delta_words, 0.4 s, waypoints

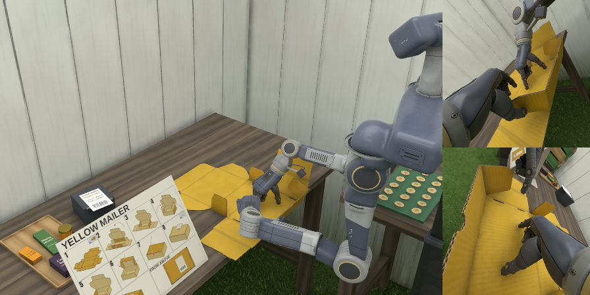R 166 1092 1467, 0 100 0, -88 0 -47, 74, tips 16 -14 122, 15 107 123, 6 44 74, -10 40 66, -21 39 59. L 112 1035 1337, 1 87 50, -2 50 -87, 37, tips 15 -10 124, 15 -82 125, 6 -44 75, -10 -40 66, -21 -39 59. Base. Camera 1904, 0 50 87, 100 0 0

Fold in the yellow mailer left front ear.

R right 2 down 17 tipnear 1 close 15t496506501i499503499m500500501r500500501l500500500 L right 57 up 1 away 40 cw 25 close 3t499498500i500500500m500500500r500500501l500500500 B500500500
